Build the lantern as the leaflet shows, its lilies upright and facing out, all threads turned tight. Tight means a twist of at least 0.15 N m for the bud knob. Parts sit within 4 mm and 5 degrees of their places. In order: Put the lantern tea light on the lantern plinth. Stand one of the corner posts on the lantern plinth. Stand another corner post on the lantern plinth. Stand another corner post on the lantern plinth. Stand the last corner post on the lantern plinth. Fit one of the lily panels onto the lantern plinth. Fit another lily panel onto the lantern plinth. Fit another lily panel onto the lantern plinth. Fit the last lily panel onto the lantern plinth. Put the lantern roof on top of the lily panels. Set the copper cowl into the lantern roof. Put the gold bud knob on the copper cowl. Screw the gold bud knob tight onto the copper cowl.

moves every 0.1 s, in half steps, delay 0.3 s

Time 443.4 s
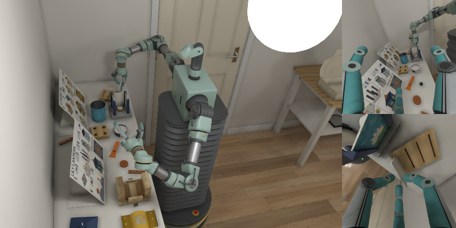C539 R444828726500600500456500590022t500481646i516509646m484510646e507756757 L474773544457507590587478543142t500582647i571459647m429459647e556810498

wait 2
R503504497
R503510497500502497500
R503518497
R501522499t500502500i498499500m501499500
R501530499500500500500t500503498i496498498m504497498
R503536500t500502500i499499500m501499500
R503534500t500504499i496497498m505497498
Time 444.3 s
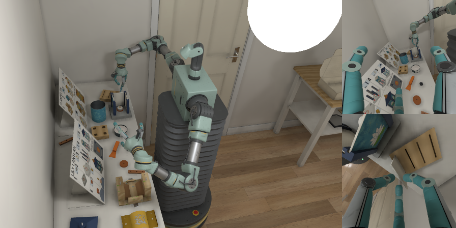C539 R444830725500600500456500590022t500481646i516509646m484510646e506757757 L474773544457507590587478543142t500582647i571459647m429459647e556810498

R503528500t500501501i500500501m501500501
R503520497t500503501i498499501m502499501
R503512497t500503501m502499501
R503506497t500504500i497498500m503498500
R503502500t500505500i496498500m504498500
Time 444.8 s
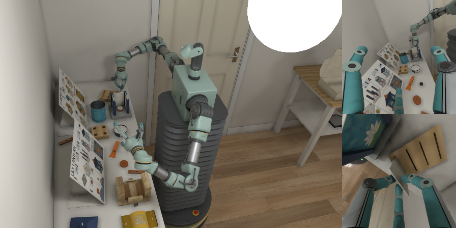C539 R444836725501600500456500590013t500485646i513507645m488507645e505758756 L474773544457507590587478543142t500582647i571459647m429459647e556810498

Rt500505500i496498500m504498500
Rt500505500i498499500m504498500
Rt500499500i501500500m504497500
Rm505497500
Rt500506497i492496496m505497496
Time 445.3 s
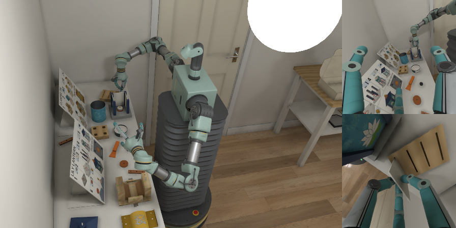C539 R444838725500600500456500590005t500491647i511506647m491505647e504759756 L474773544457507590587478543142t500582647i571459647m429459647e556810498

Rt500512495i486493493m511494492
R501492499t500515492i482490489m515492488
R501472499
R501444499
R503406497
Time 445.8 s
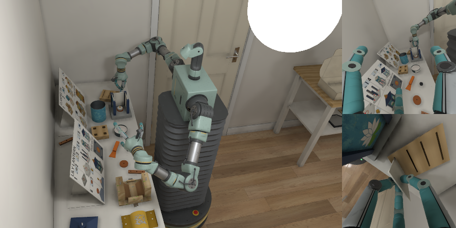C539 R444838725500600500456500590001t500493646i510506646m494503646e504759756 L474773544457507590587478543142t500582647i571459647m429459647e556810498

R503374492500504503500
R501358472501520507500
R499360446502536517500
R498378422505552531500
R500398404507562543500
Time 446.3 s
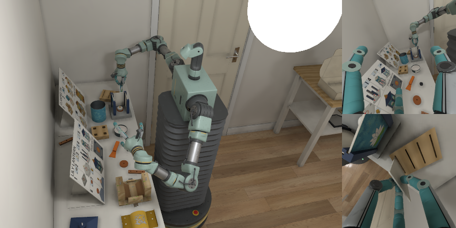C539 R444827725500600500456500590000t500494646i509506646m494503646e506757757 L474773544457507590587478543142t500582647i571459647m429459647e556810498

R504418391502570545500
R506430381495576538500e439504470 Le497500500
R509444379487580515500
R510454377483582488500
R513466377484580466500
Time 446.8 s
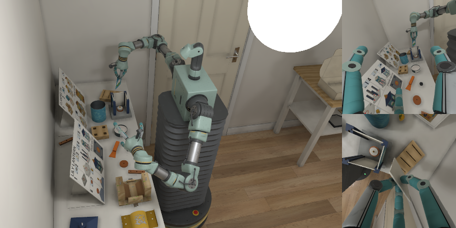C539 R443805711482598506488492599000t500494646i509506646m494503646e504754756 L474773544457507590587478543142t500582647i571459647m429459647e556810498

R516476377487578452500
R520492387491572453500e389500404
R522504399494564462500e416500420
R522516427496548476500
R517522454498530486500
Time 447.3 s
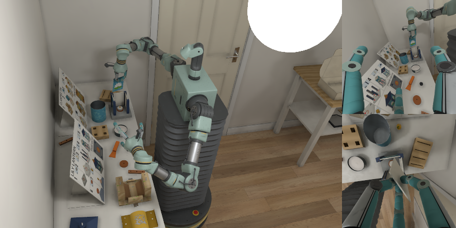C539 R444796688491599507540498592000t500494646i509506646m494503646e483756743 L474773544457507590587478543142t500582647i571459647m429459647e556810498

R511520476497516494500
R506514489
R503508494500504500500
R503502497500502500500
R501498499
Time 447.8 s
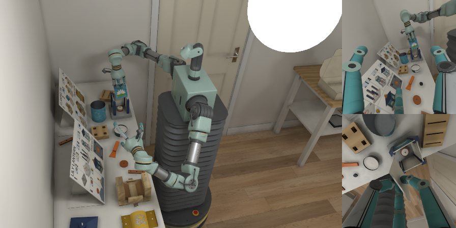C539 R448799673510599504565490575000t500494646i509506646m494503646e473757733 L474773544457507590587478543142t500582647i571459647m429459647e556810498

hold
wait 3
R503504500501498501500
R504510499503496503500
R504514499
R503514497
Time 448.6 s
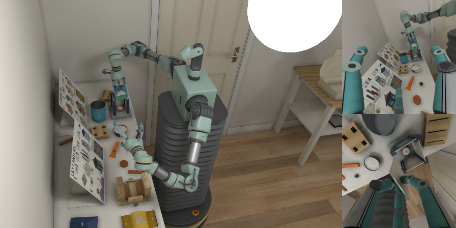C539 R448800673511599503566490574000t500494646i509506646m494503646e472758732 L474773544457507590587478543142t500582647i571459647m429459647e556810498

R503512500
R503510500
R497506500
R493502498
R490498501
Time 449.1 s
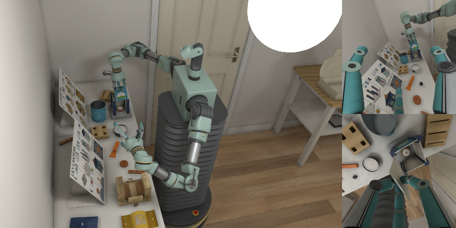C539 R448803672510599505565490575000t500494646i509506646m494503646e472759732 L474773544457507590587478543142t500582647i571459647m429459647e556810498

R490498504
R490498501499504501500
R492498497499506501500m514492490
R500500497498506507500
R508500500497504511500
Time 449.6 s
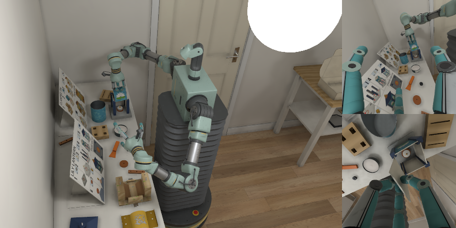C539 R447804672510599505565490575000t500494646i509506646m494503646e472760732 L474773544457507590587478543142t500582647i571459647m429459647e556810498

R517504503495502518500
R520504506495500518500
R521506505495500515500
R520502506497498508500
R514502506498494504500
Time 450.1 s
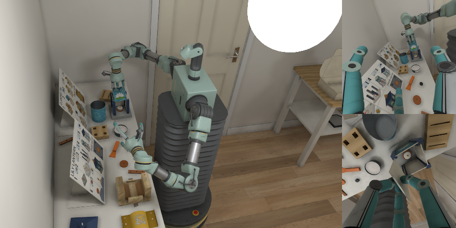C539 R446804672505600503568494573000t500494646i509506646m494503646e473761733 L474773544457507590587478543142t500582647i571459647m429459647e556810498

R510500507500488500500
R506502506
R506504503
R504506502500500500500
R504508499500504500500
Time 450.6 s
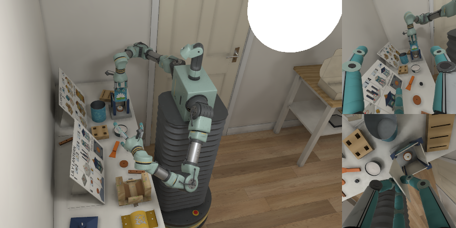C539 R449806673498600501566500575000t500494646i509506646m494503646e476762736 L474773544457507590587478543142t500582647i571459647m429459647e556810498

hold
R501504499
hold
hold
R503498500
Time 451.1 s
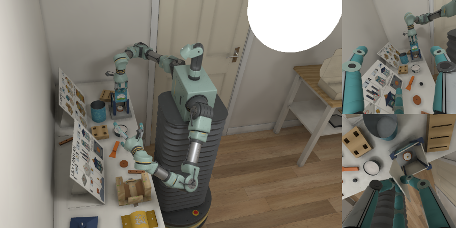C539 R449807674499600501565500576000t500494646i509506646m494503646e477762736 L474773544457507590587478543142t500582647i571459647m429459647e556810498

hold
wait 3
R503514500t500510495i487492492m512493492
R503534500t500508496i489493494m510494494
R503562500t500507497i490494495m508495495
R501584501500502500500t500506497i491494495m507496496
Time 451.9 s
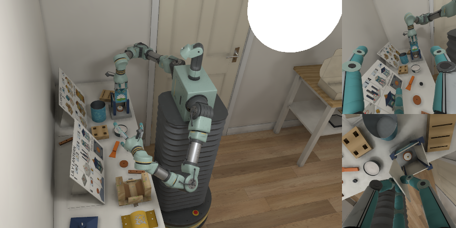C539 R449808673499600501565500576000t500494646i509506646m494503646e477763736 L474773544457507590587478543142t500582647i571459647m429459647e556810498

R501598501i492495495m506497496
R501602501499502501500t500506497i493495496
R504588502t500505497
R504568502m505497497
R503544500
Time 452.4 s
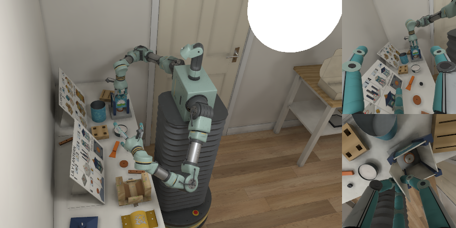C539 R449821673499600501566500575001t500493646i509506647m494504646e478768737 L474773544457507590587478543142t500582647i571459647m429459647e556810498

R503528500t500505498i494496497
hold
R503506500
hold
hold
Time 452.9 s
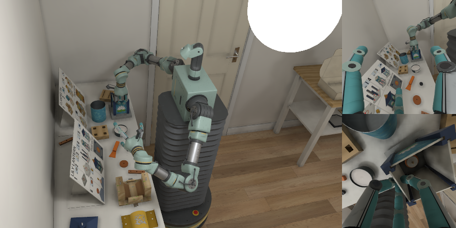C539 R449833673499600501566500575001t500493646i510506647m493503646e480775737 L474773544457507590587478543142t500582647i571459647m429459647e556810498

Rt500503498i495497497m504498498
Rt500501499i498499499m501499499
Rt500499500i501500500m499500500
Rt500498500i502501500m498501500
Rt500497500i503502500m497502500
Rt500496500i503502500m496502500
Rt500492500i505503500m494504500
Ri502501500
Rt500496500i501500500
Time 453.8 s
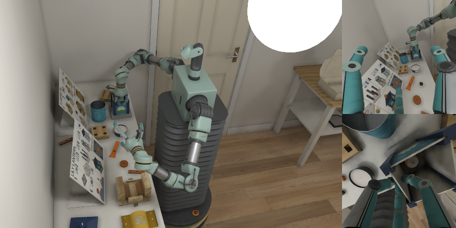C539 R449834673499600501566500575006t500491646i512507647m491505646e480775737 L474773544457507590587478543142t500582647i571459647m429459647e556810498

hold
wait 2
R501494501
R501476501
R501452501
R503426500
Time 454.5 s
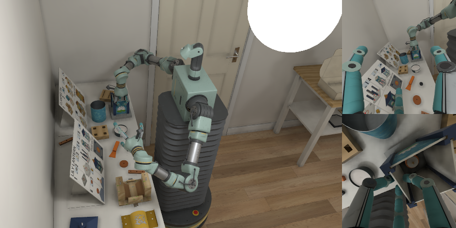C539 R449834673499600501566500575018t500483647i515509647m485508646e480775737 L474773544457507590587478543142t500582647i571459647m429459647e556810498

R503412500
R503422500
R503442500
hold
R503484500
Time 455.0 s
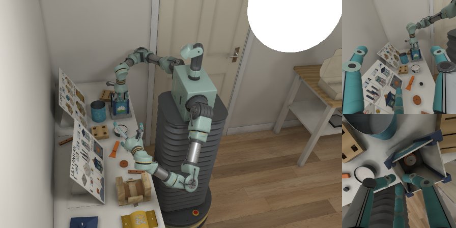C539 R449825673498600501566501575018t500483647i515509647m485508646e479771737 L474773544457507590587478543142t500582647i571459647m429459647e556810498

hold
hold
hold
hold
B500500505
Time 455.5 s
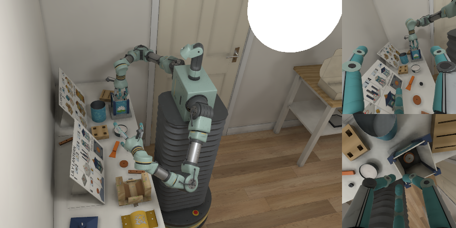C539 R449818673498600501566500575018t500483647i515509647m485508646e478768737 L474773544457507590587478543142t500582647i571459647m429459647e556810498

B501501513
B502501524
B503502533
B503502542
B504503550
B504503558
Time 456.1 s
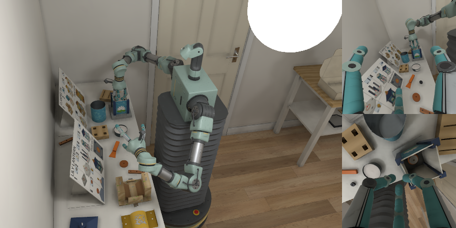C539 R447818667498600500562501578018t500483647i515509647m485508646e474768734 L478773539453507588585478548142t500582647i571459647m429459647e560810497

B505503565
B505503571
B506504575
B506505579
B506505581
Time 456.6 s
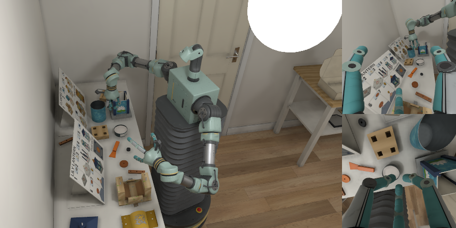C539 R438818640498600500545500589018t500483647i515509647m485508646e453768712 L495773520436507576574478564142t500582647i571459647m429459647e583810496

B506504583
B506504583
B506504582
B506504580
B505504577
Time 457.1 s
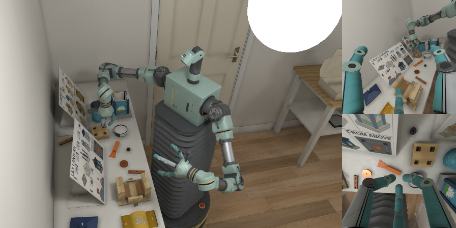C539 R437818598498600500517500599018t500483647i515509647m485508646e430768672 L526773501416507554552478583142t500582647i571459647m429459647e616810503

B505504572
B505504566
B505503560
B504503552
B503502544
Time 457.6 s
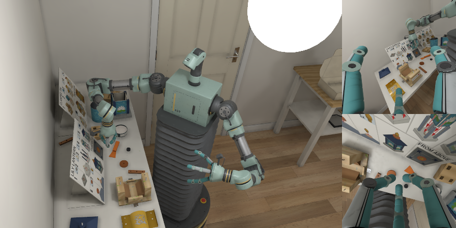C539 R447818560498600500489500599018t500483647i515509647m485508646e419768628 L560773492404507528526478594142t500582647i571459647m429459647e646810520

B502502535
B502501526
B502501516
B501500508
B503498511
